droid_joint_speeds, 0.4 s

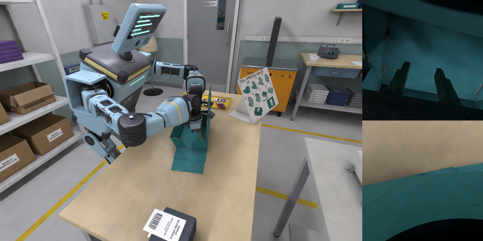R joints 109 33 -86 100 -111 83 -118, 560 -126 88, 27 4 -96, 10 -99 -1, 0. L joints 109 19 -90 95 -99 87 -98, 494 42 60, 3 -1 -100, 11 -99 1, 45. Torso joints 396. Base. Camera 690 -885 650, -26 82 -51, 96 29 -2

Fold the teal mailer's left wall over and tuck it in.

[0.00, 0.00, 0.00, 0.00, 0.00, 0.00, 0.00, 1.00, 0.15, 0.20, 0.01, 0.22, -0.19, 0.01, 0.02, 1.00, 0.000, 0.000, 0.000, 0.000]
